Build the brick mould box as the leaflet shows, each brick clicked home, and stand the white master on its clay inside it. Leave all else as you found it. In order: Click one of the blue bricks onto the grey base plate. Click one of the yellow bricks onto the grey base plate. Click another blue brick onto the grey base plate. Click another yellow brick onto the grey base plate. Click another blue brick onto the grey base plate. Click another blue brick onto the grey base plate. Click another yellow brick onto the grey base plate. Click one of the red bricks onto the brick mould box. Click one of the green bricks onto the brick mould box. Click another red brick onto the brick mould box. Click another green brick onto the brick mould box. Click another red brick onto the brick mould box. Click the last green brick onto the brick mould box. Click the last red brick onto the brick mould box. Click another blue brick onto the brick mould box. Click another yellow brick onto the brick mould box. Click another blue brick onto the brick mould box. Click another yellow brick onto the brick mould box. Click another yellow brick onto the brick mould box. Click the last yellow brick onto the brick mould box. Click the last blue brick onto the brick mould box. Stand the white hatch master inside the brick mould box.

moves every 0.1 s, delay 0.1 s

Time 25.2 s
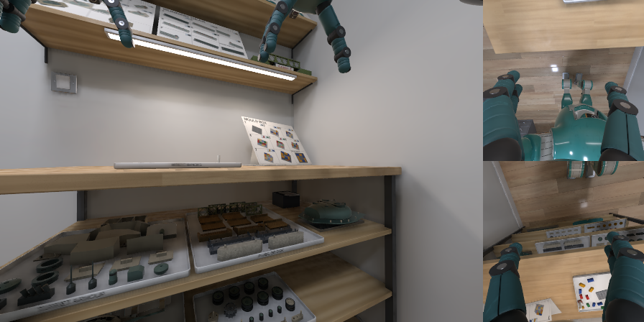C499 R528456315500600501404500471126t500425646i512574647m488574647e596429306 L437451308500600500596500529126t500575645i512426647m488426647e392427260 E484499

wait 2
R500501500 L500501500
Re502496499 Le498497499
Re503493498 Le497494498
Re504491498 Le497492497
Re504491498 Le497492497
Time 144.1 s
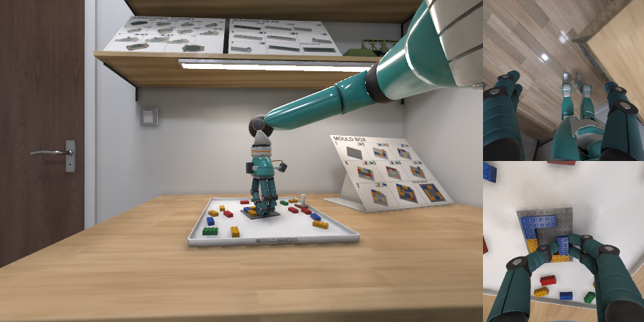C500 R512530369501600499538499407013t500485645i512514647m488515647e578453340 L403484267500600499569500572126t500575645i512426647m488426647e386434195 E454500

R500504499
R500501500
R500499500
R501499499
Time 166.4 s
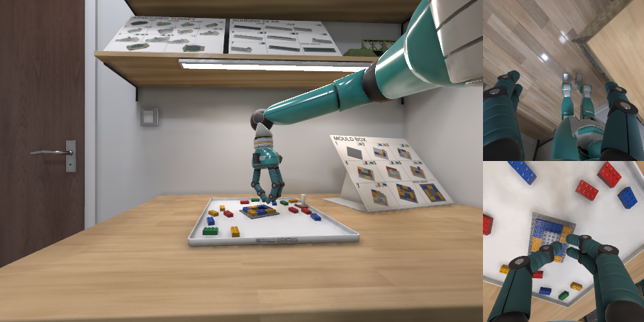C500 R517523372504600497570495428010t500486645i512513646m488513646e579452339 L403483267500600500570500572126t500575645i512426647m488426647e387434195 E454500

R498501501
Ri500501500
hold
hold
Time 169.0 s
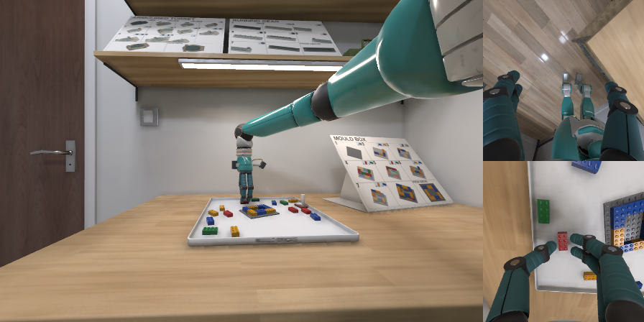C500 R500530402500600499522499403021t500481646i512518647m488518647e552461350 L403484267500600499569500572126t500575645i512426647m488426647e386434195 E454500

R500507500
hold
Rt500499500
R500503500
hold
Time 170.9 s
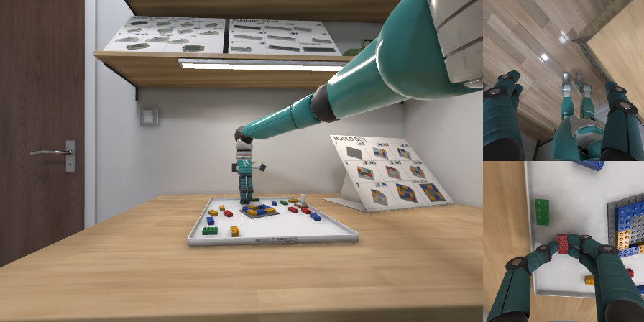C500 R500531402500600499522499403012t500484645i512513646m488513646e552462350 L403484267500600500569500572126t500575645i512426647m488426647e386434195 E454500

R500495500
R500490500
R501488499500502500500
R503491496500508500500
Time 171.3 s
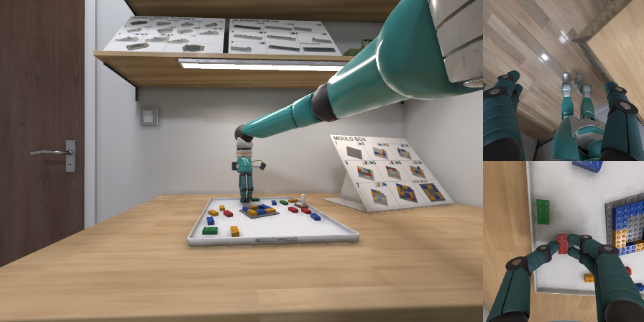C500 R500529402500600499522499402012t500484645i512514647m488513646e553460350 L403484267500600499569500572126t500575645i512426647m488426647e386434195 E454500

R506495492500515500500
R511498488500525500500
R514500484499533500500
R515500481499537500500e522489492
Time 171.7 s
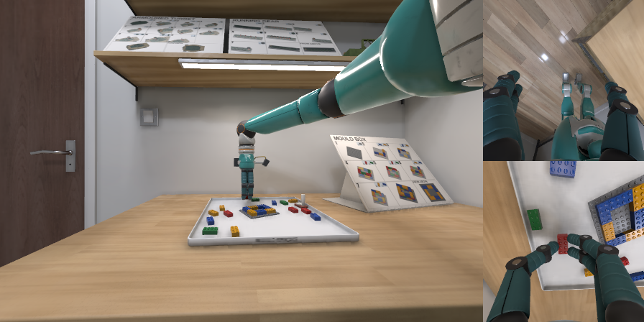C500 R503527398500600499493499400012t500484645i512514647m488513646e560458348 L403484267500600499569500572126t500575645i512426647m488426647e386434195 E454500

R516499480500539500500e522489492
R516499481500539500500
R516501481499538500500
R515500482499537500500
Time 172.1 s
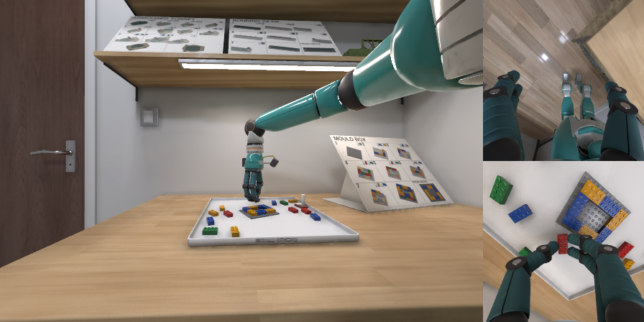C500 R510527389499600499440499420012t500484645i512514647m488513646e570454344 L403484267500600499569500572126t500575645i512426647m488426647e386434195 E454500

R514500484500533500500
R510500488500524500500
R506501493499515500500
R502502497499507500500
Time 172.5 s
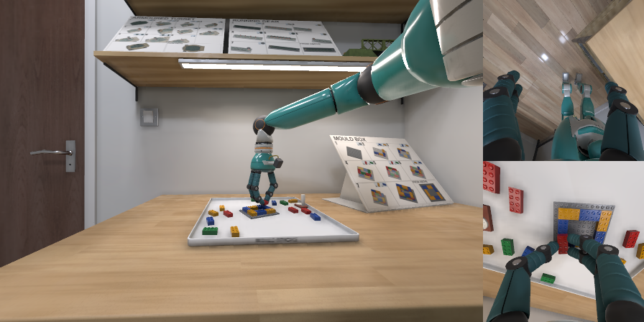C500 R515527383499600500412499452012t500484645i512514647m488513646e576453341 L403484267500600500569500572126t500575645i512426647m488426647e386434195 E454500

hold
Ri500495498m500496499
hold
hold
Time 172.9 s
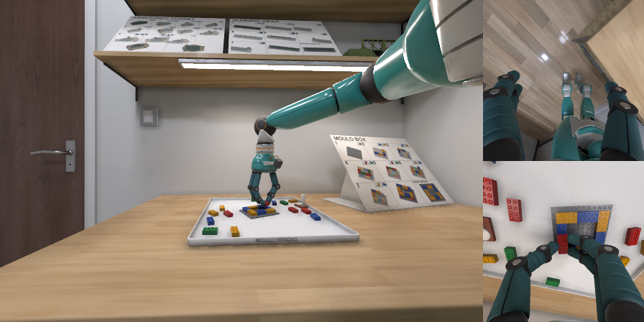C500 R516527383499600499410498456012t500484645i512513647m488513646e576453341 L403484267500600499569500572126t500575645i512426647m488426647e386434195 E454500

hold
hold
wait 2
R499501501500501500500t500505499m500496499
R499502502500502500500t500504499i500496499m500497499
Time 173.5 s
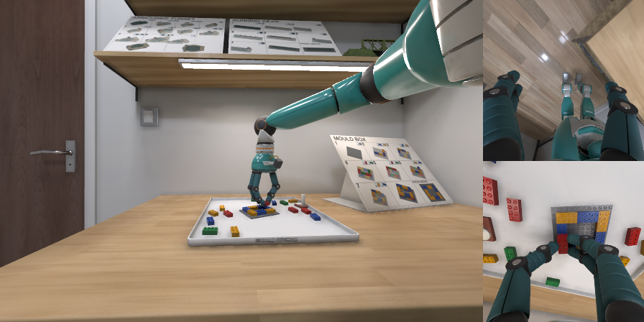C500 R515527383499600499410498456012t500484645i512513646m488513646e576453341 L403484267500600499569500572126t500575645i512426647m488426647e386434195 E454500

R500504501i500497499
R500504500
R500501500t500503499m500498500
R500499500
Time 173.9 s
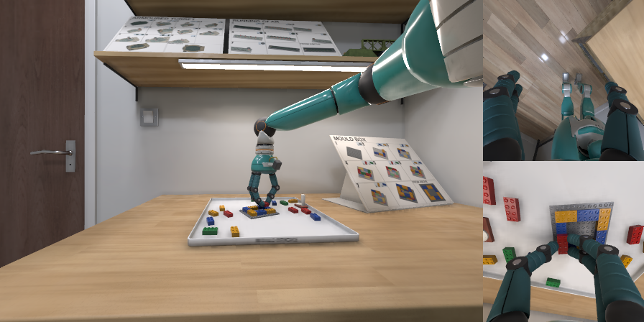C500 R515528383498600499410498457012t500484645i512513647m488513646e576453341 L403484267500600500569500572126t500575645i512426647m488426647e386434195 E454500

R501499500i500497499
hold
R500501500
R500503500
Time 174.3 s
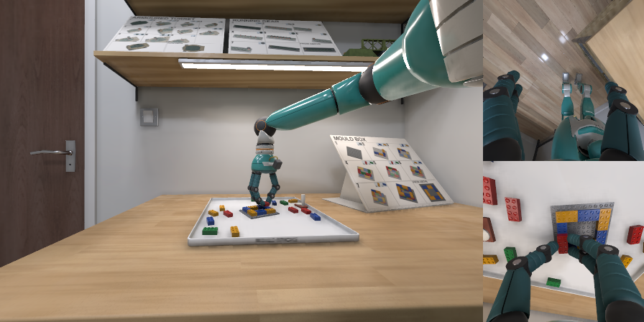C500 R516528383499600499410498457013t500484645i512513647m488514647e576453341 L403484267500600499569500572126t500575645i512426647m488426647e386434195 E454500

R500501500i500498499m500498499
R501499501
hold
R502500501
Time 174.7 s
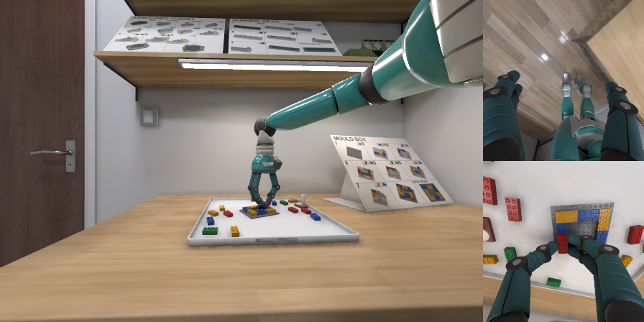C500 R516528383499600499410498457013t500484645i512514646m488514647e576453341 L403484267500600499569500572126t500575645i512426647m488426647e386434195 E454500

hold
hold
hold
R499500500
R499500500500499499500
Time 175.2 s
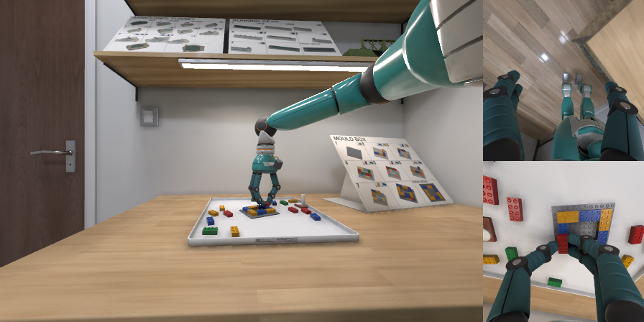C500 R516528383499600499410498457013t500484645i512514646m488514647e576453341 L403484267500600499569500572126t500575645i512426647m488426647e386434195 E454500

R499502500
R499503500
R500501500
R500499500
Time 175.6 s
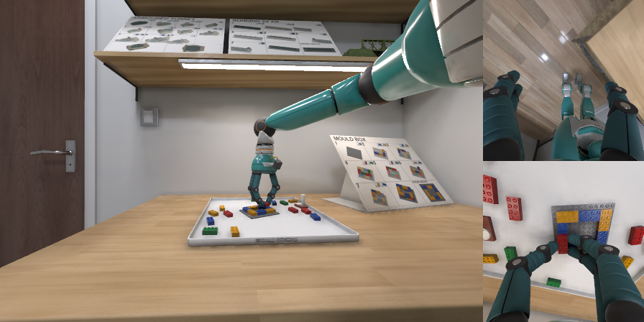C500 R516528383499600499410499456013t500484645i512514646m488513646e576453341 L403484267500600500569500572126t500575645i512426647m488426647e386434195 E454500

hold
R499500499
R499502499
R500503500
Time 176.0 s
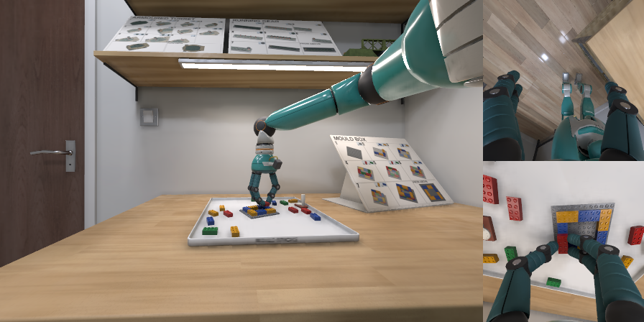C500 R516528383499600499410499456013t500484645i512514646m488514647e576453341 L403484267500600499569500572126t500575645i512426647m488426647e386434195 E454500

R500501500
R500499500
R499499500
R498500499
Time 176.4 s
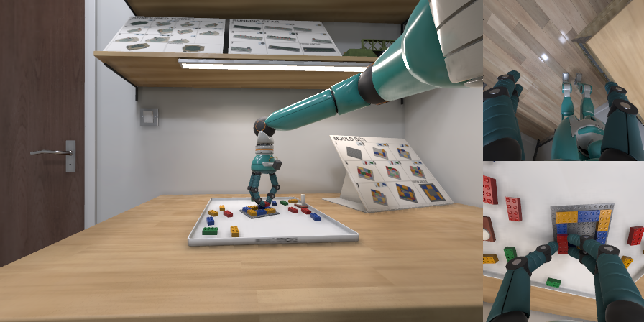C500 R516528383499600499410499456013t500484645i512514646m488514647e576453341 L403484267500600499569500572126t500575645i512426647m488426647e386434195 E454500

hold
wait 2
Rt500502500i500499500m500499500
Rt500501500i500499500m500499500
Rt500498500i500502500m500502500
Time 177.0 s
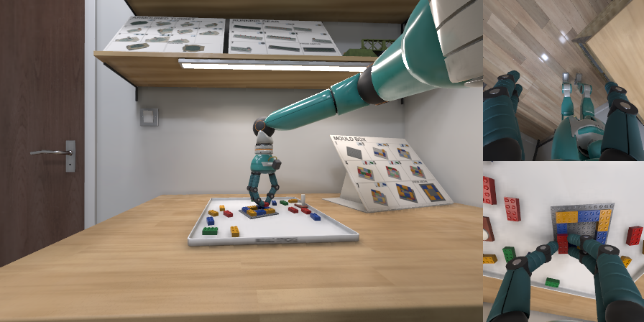C500 R515528383499600499410499456015t500483646i512515647m488515647e575453341 L403484267500600499569500572126t500575645i512426647m488426647e386434195 E454500

Rt500497500i500503500m500503500
Rm500503500
Ri500503500m500503500
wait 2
R500497500500501501500m500501500
R501492500500502501500
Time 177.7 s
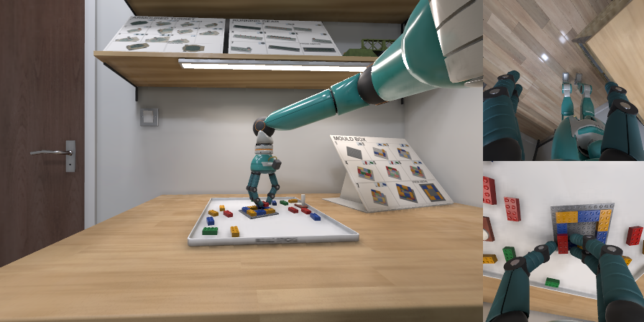C500 R515528383499600499410499456020t500481646i512518647m488518647e576453341 L403484267500600499569500572126t500575645i512426647m488426647e386434195 E454500

R502489501499505503500
R505491501498510506500
R505495501498510506500
R503498501
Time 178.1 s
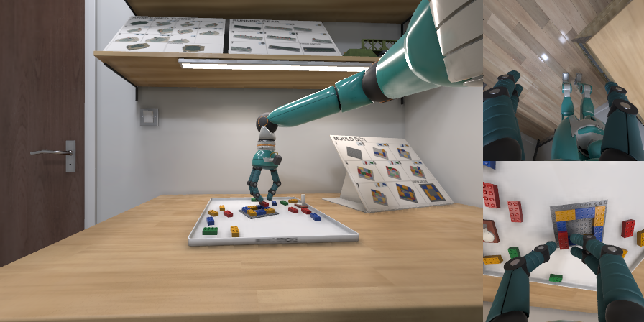C500 R516524383493600498406493466021t500481646i512518647m488518647e579452339 L403484267500600499570500572126t500575645i512426647m488426647e386434195 E454500

R501500500500501501500
R500500500
R500500500
R502501500499506503500t500503499i500499499m500498499
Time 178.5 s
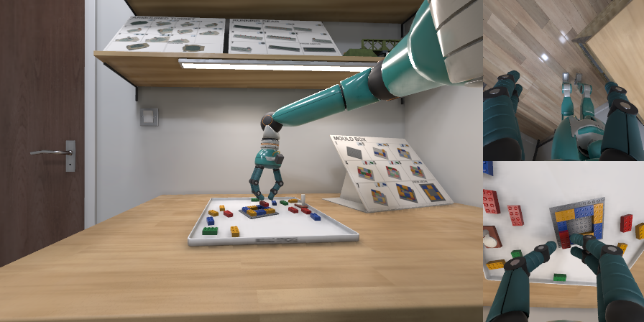C500 R517524383491600498406491468021t500481646i512518647m488518647e580452338 L403484267500600499569500572126t500575645i512426647m488426647e386434195 E454500

R507503501497516509500t500508497i500494498m500494498
R509504501498517510500t500503499i500499499m500498499
R505503500501509506500t500507497i500494498m500494498
R500508499505502503500t500499501i500500501m500500501
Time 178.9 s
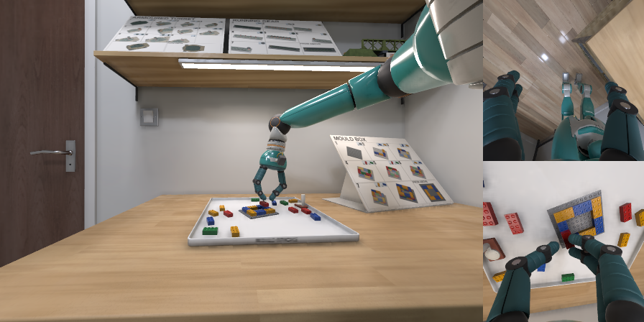C500 R519525384480598498403480486012t500486644i512515645m488515645e585451335 L403484267500600500569500572126t500575645i512426647m488426647e386434195 E454500

R499516498509500502500t500502500i500498500m500498500
R499518498t500507498i500495499m500494499
R502518500499500499500t500512495i500493499m500492498
R503518501489500496500t500509496i500495500m500495498
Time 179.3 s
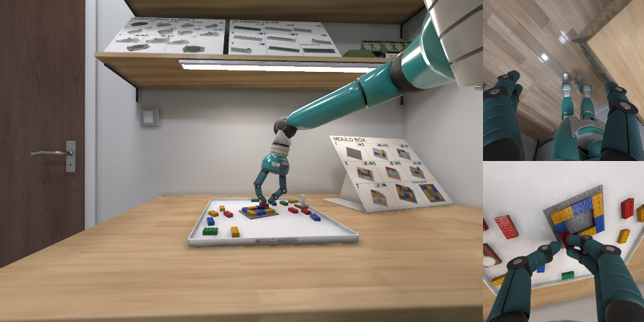C499 R518527384476597508404477485003t500490643i512510642m488510644e587450334 L403484267500600500569500572126t500575645i512426647m488426647e386434195 E454500

R505518502481500494500t500504499i500498502m500497500
R505508502484499495500t500488505i500507506m500507504
R507491501496500497500t500486505i500509506m500508506
R501482500505500493500t500489504i500509505m500508506
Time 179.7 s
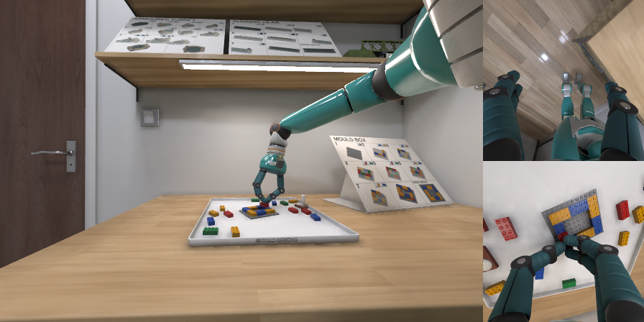C499 R518527384479597489403478489004t500490643i512511645m488512644e582452338 L403484267500600499570500572126t500575645i512426647m488426647e386434196 E454500

R488482501509499486500t500497501i500503501m500503502
R484490502508499485500i500499499m500499500
R491497502504500492500
R498499501m500498499
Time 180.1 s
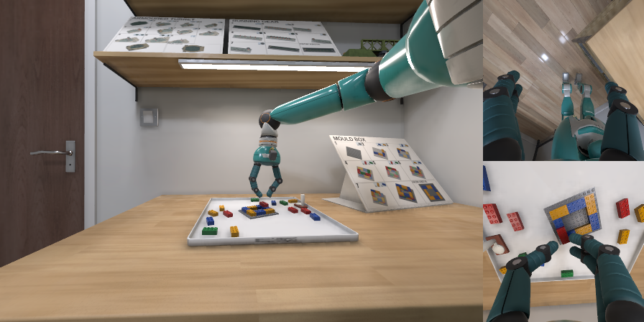C500 R515521385495600500401495487015t500484646i512516647m488516648e577453340 L402484267500600500569500572126t500575645i512426647m488426647e386434195 E454500

hold
hold
R498501498500502500500t500497500i500504500m500503500
R495501494500507500500
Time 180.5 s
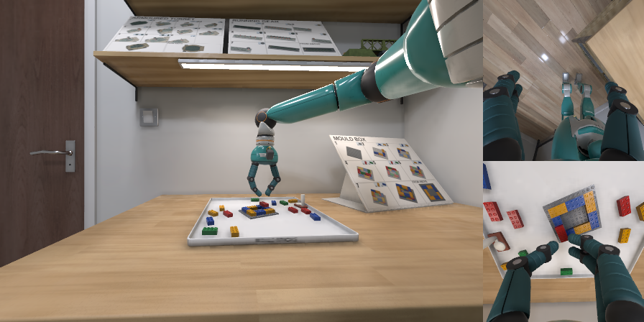C500 R515521385496600500401496487014t500484646i512515647m488515647e577453340 L403484267500600500569500572126t500575645i512426647m488426647e386434195 E454500

R489502485500516499500t500497500e498496500
R482503477500526499500
R476504470500534500500
R474505467500538500500
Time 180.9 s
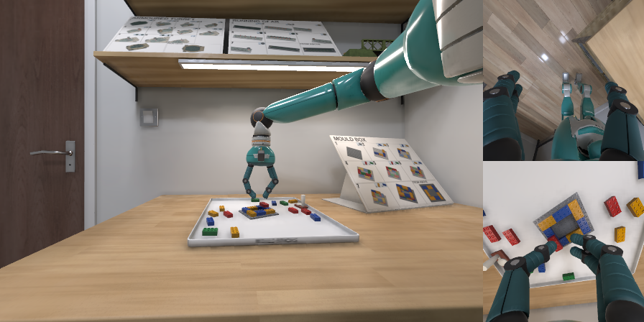C500 R509522377497600501401497517021t500481646i512519647m488518647e575452341 L403484267500600500569500572126t500575645i512426647m488426647e386434195 E454500

R473505465500540499500
R472505465499540499500
R472505465499540500500
R473505466499540500500e478500508
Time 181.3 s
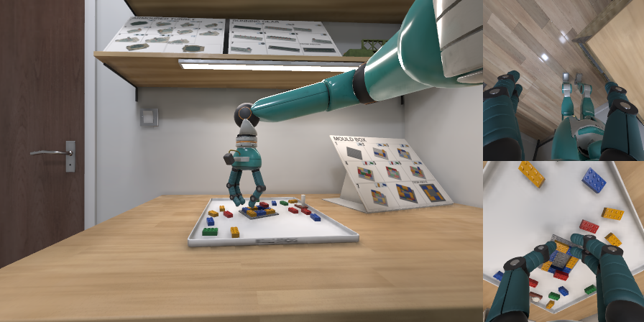C500 R497525362499600502428497569021t500481646i512519647m488518647e569453344 L403484267500600499569500572126t500575645i512426647m488426647e386434195 E454500

R473505466499540500500e475498508
R473504466499540500500
R476504468499537500500
R480504474499531500500
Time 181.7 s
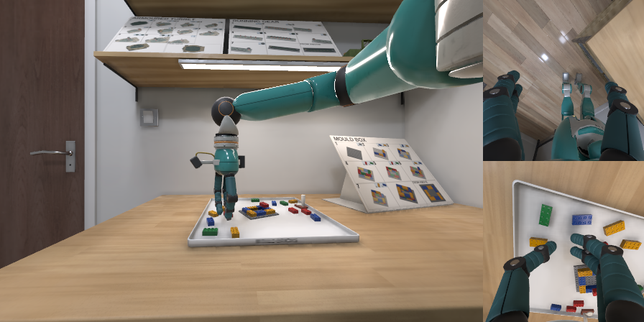C500 R485527347500600502478498598021t500481646i512519647m488518647e557453347 L403484267500600499569500572126t500575645i512426647m488426647e386434195 E454500

R486503483500521500500
R492501491500511500500
R497500496
hold
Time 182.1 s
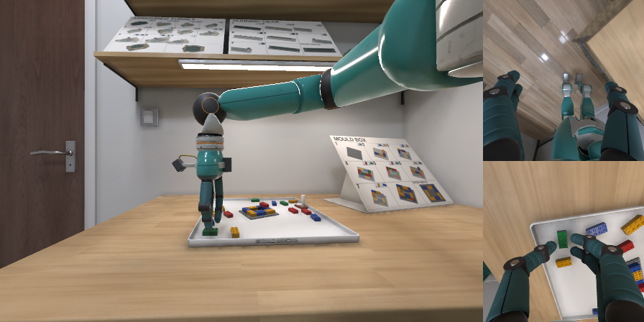C500 R480528340500600502505498600021t500481646i512519647m488518647e553454349 L403484267500600499570500572126t500575645i512426647m488426647e387434195 E454500

hold
R500500500500501500500
hold
hold
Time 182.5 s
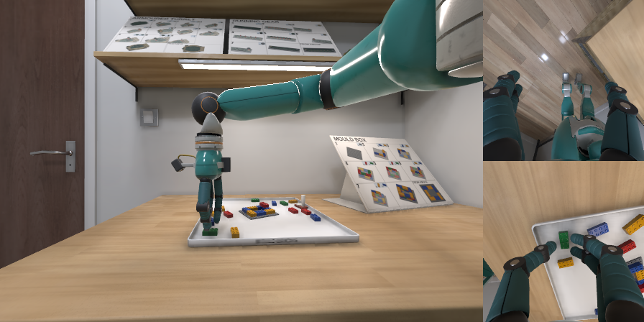C500 R480528340500600502506498600021t500481646i512519647m488518647e553454349 L403484267500600499570500572126t500575645i512426647m488426647e386434195 E454500

R500501501500497500500
R500503501500495500500
R499503501500495500500
R499504501500495500500
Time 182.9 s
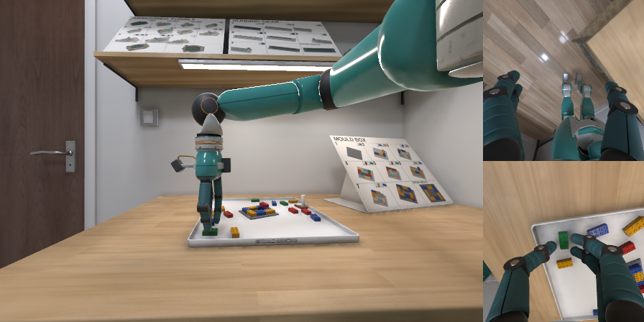C500 R480528340500600502501498600021t500481646i512519647m488518647e552455349 L403484267500600499569500572126t500575645i512426647m488426647e386434195 E454500

R500507501
R501510501
R500509500
R500507500
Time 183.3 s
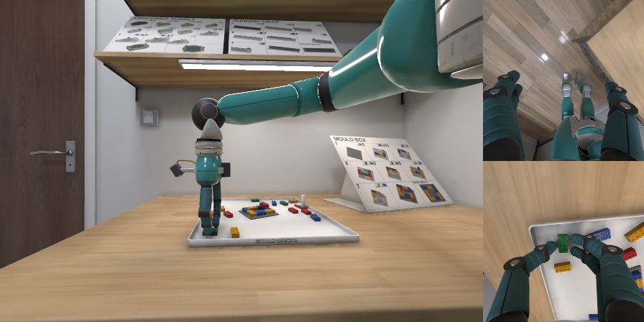C500 R480532341500600502498498600021t500481646i512519647m488518647e552456349 L403484267500600499569500572126t500575645i512426647m488426647e386434195 E454500

R500504500
hold
hold
R500502500t500504500i500495500m500495500
R500501500m500494500
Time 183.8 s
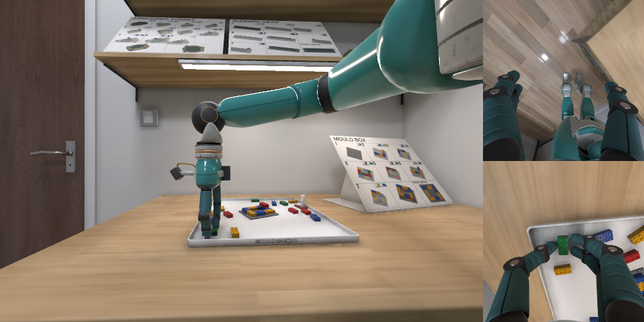C500 R479532341500600502498498600020t500481645i512518647m488518647e552456349 L403484267500600500569500572126t500575645i512426647m488426647e386434195 E454500

Rt500505500i500495500
Rt500505500i500494500m500494500
Rt500501500i500499500m500499500
R500501500t500504498i500497498m500496498
Rt500507497i500495497m500494497
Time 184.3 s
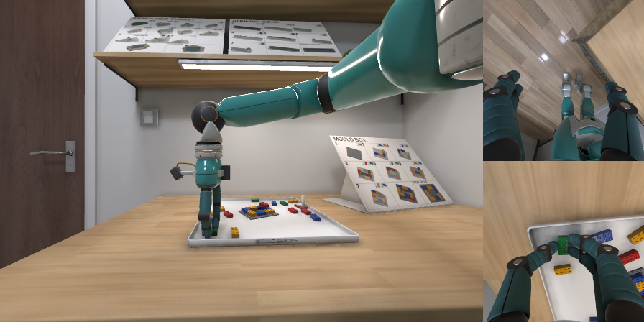C500 R479532341500600502498498600013t500484646i512514647m488513648e552456349 L403484267500600500569500572126t500575645i512426647m488426647e386434195 E454500

hold
hold
R501499500
R501498500
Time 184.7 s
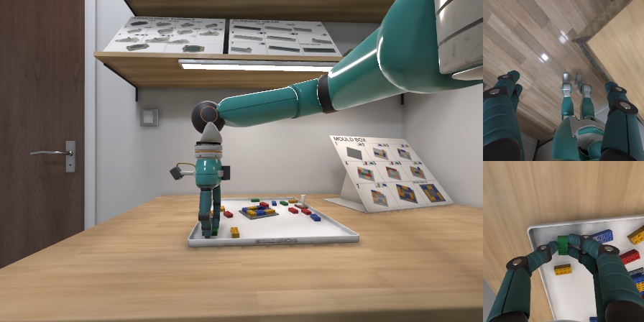C500 R479532341500600502498498600012t500484645i512514646m488513647e552456349 L403484267500600499569500572126t500575645i512426647m488426647e386434195 E454500

R500493500
R500489501
R504487507500498500500
R510487514500496500500
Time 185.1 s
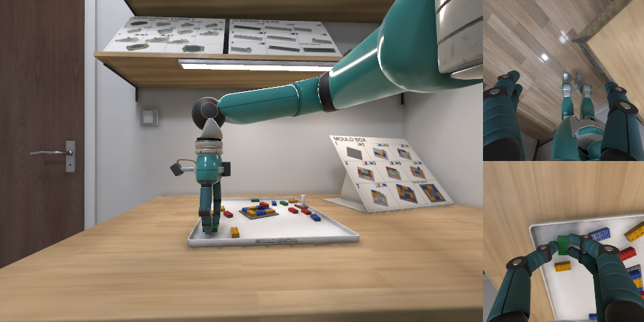C500 R480529341500600502497498600012t500484645i512513646m488513647e553455348 L403484267500600499569500572126t500575645i512426647m488426647e386434195 E454500

R518491526500492500500
R525495536500489500500e524496493
R530498543500487500500e525497492
R532499546500486500500e524498492
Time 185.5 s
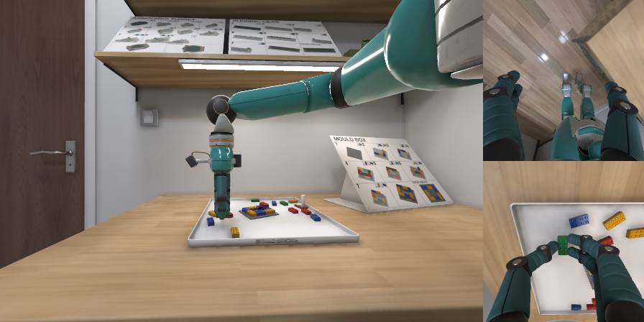C500 R489525354500600502484498599012t500484645i512513646m488513647e564453346 L403484267500600499570500572126t500575645i512426647m488426647e386434195 E454500

R532500547500485500500e520500493
R531500546500486500500e515499494
R528501540500488500500
R522500533501489500500
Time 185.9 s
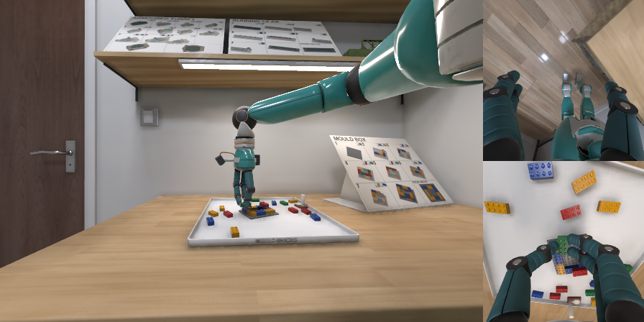C500 R502525374500600501464499593012t500484645i512513646m488513647e571453343 L403484267500600499569500572126t500575645i512426647m488426647e386434195 E454500

R514501521501493499500
R507500510501497500500
R503500503500499500500
R501500501
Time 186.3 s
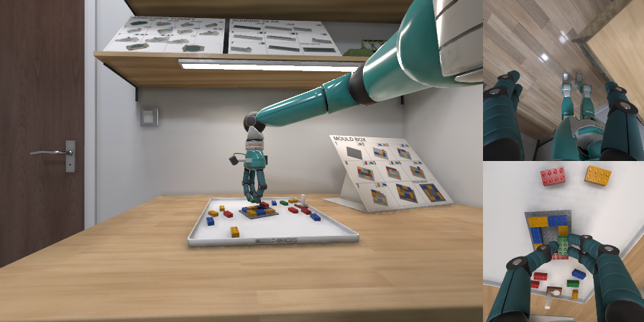C500 R508525382499600501456499590012t500484645i512513646m488513647e572453343 L403484267500600500569500572126t500575645i512426647m488426647e386434195 E454500

hold
hold
R500501500501499500500
R500502501501498500500
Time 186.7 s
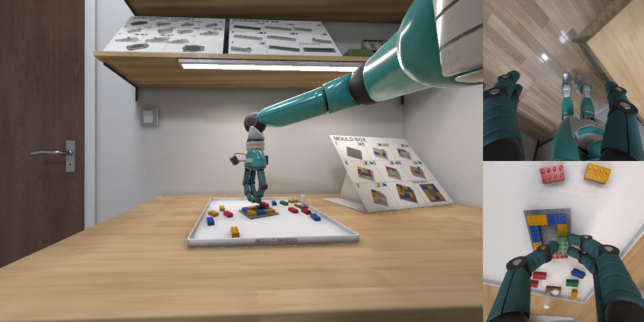C500 R508525382500600501456499590012t500484645i512513646m488513647e571453343 L403484267500600499569500572126t500575645i512426647m488426647e386434195 E454500

R501504501500498500500
R501506500
R500506500
R499505500
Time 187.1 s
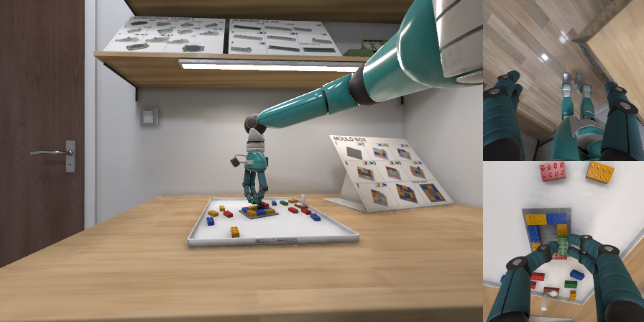C500 R508527382500600501454499589012t500484645i512513646m488513647e571454343 L403484267500600499569500572126t500575645i512426647m488426647e386434195 E454500

hold
R500501500
hold
Rt500508497i500497499
hold
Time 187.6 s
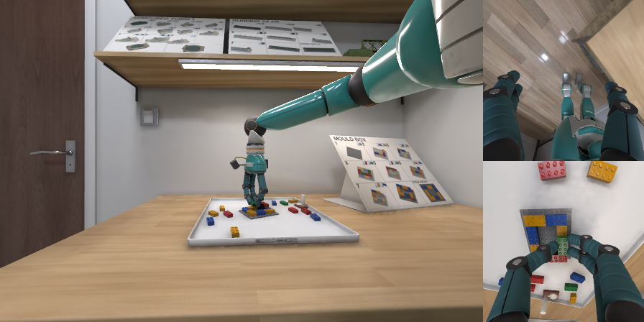C500 R508528382500600502454499589012t500484645i512513646m488513647e571454343 L403484267500600499569500572126t500575645i512426647m488426647e386434195 E454500

R501500500t500506498i500497500m500496499
Rt500505498i500497500
R501502500m500497499
R501503500
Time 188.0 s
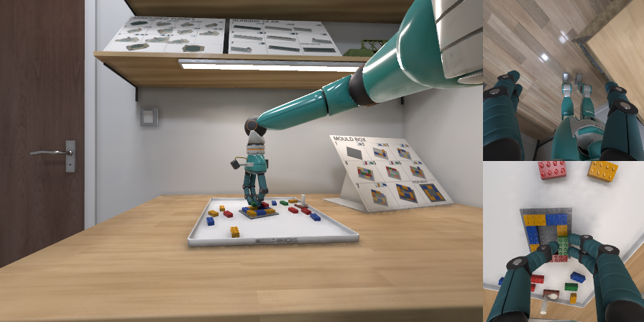C500 R508528382500600502454498589012t500485645i512514647m488513647e571454343 L403484267500600499569500572126t500575645i512426647m488426647e386434195 E454500

R501501500t500504499i500497499
R501499500
hold
hold
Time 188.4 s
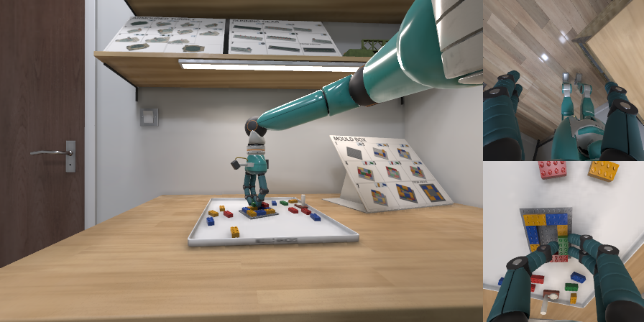C500 R509528382500600502454499589013t500484645i512514647m488513647e572454343 L403484267500600499569500572126t500575645i512426647m488426647e386434195 E454500

R500501499
R500503499
R500501500
R500499500
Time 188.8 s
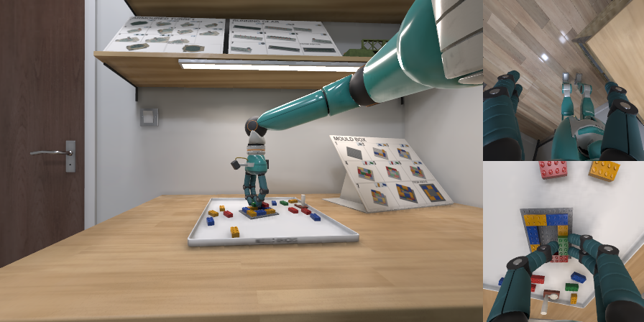C500 R509528382500600502454498589012t500485645i512514647m488513647e572454343 L403484267500600500569500572126t500575645i512426647m488426647e386434195 E454500

R500499499
R501499498
hold
R500500500
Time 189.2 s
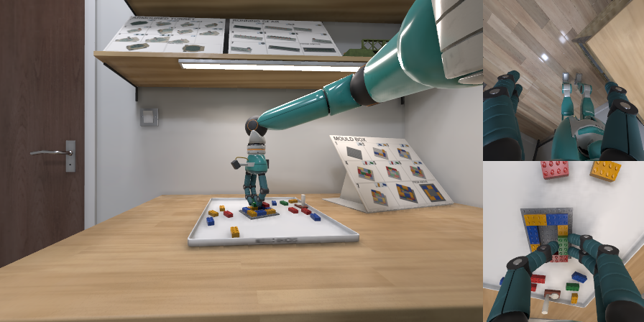C500 R509528381500600502454498589012t500484646i512514647m488513647e572454343 L403484267500600499569500572126t500575645i512426647m488426647e386434195 E454500

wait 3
Rt500502499i500498499m500498499
Rt500501500i500499500m500499500
Rt500499500i500501500m500501500
Rt500498500i500503500m500503500
